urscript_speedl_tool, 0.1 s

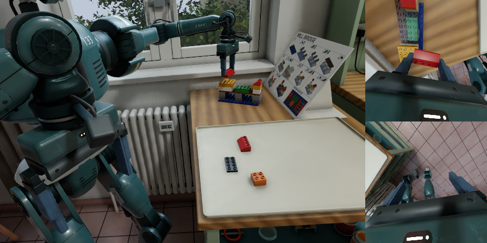R -148 239 253, 0 100 0, -53 0 -85, 110. L 173 304 1012, 0 100 -1, -62 -1 -78, 62. Base. Camera 1315, -4 47 88, 100 9 0

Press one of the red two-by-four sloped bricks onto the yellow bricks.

speedl(in_tool([0.000, 0.000, 0.000, 0.00, 0.00, 0.00]), a=5) # right
rq_move(0) # right
speedl(in_tool([-0.039, -0.163, 0.028, -0.01, -0.02, -0.52]), a=5) # left
rq_move(134) # left
set_base([0.000, 0.000, 0.00])
